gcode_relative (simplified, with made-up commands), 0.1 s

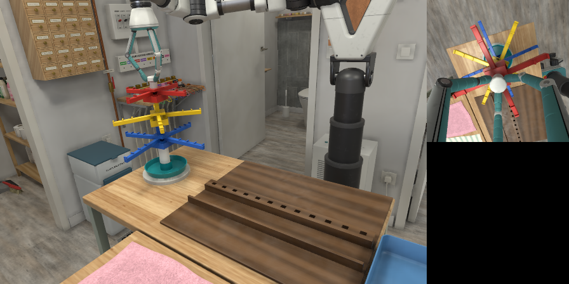R 529 -468 1193, 0 0 -100, -69 72 0, 27, tips 0 -19 198, 18 10 199, -17 10 198. Base. Camera 1140 268 1339, -71 -59 -38, -61 79 -7

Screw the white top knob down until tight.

G91 G1 X0.0 Y0.0 Z0.0 A-0.1 B0.1 C-0.4 S28.2
M100 (thumb) 0.0 3.0 -1.5
M100 (index) -3.0 -1.6 -2.5
M100 (middle) 2.6 -1.6 -2.1
